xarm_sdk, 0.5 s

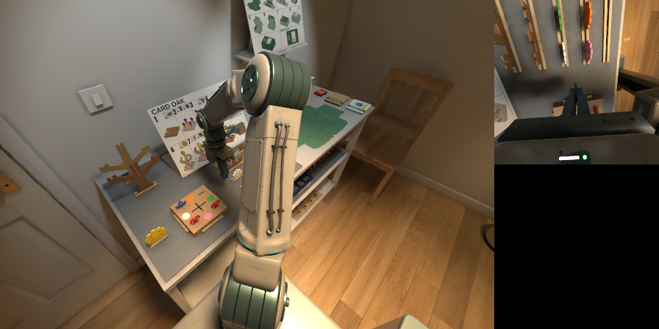R 438 -231 101, -19 0 -98, -98 -1 19, 3. Base. Camera -18 93 684, 51 -50 -70, -70 -72 0
arm.set_servo_cartesian([437.8, -231.5, 100.7, 169.1, 0.0, -89.6])
arm.set_gripper_position(25)
base.move(0.0, 0.0, 0.0)

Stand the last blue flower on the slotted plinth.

arm.set_servo_cartesian([472.6, -139.6, 79.1, 166.2, 0.1, -89.5])
arm.set_gripper_position(2)
